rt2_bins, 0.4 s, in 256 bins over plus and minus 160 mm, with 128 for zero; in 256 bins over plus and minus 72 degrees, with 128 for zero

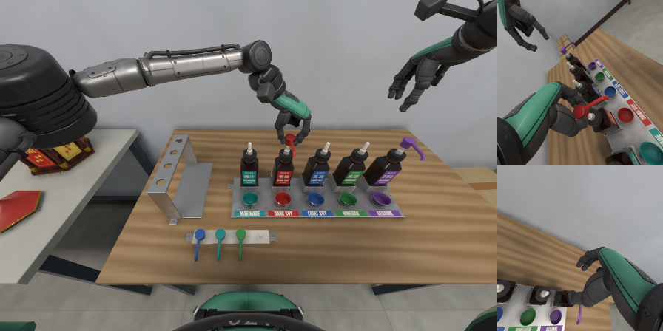R 520 -371 332, 0 0 -100, 96 -29 0, 52, tips 15 13 124, 23 80 126, 6 80 125, -10 40 66, -21 39 60. L 494 -115 228, -1 -1 -100, -2 100 -1, 16, tips 15 -30 123, 23 -61 125, 6 -61 125, -10 -43 56, -22 -42 51. Base. Head 0 41. Camera 127 0 519, 68 0 -73, 0 -100 0

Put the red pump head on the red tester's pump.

0 128 128 128 128 128 128 116 128 128 128 128 128 128 128 128 128 128 128 128 128 128 128 128 128 122 128 131 128 254 129 123 126 128 130 128 127 131 127 128 128 128 128 128 128 128 128 128 128 128
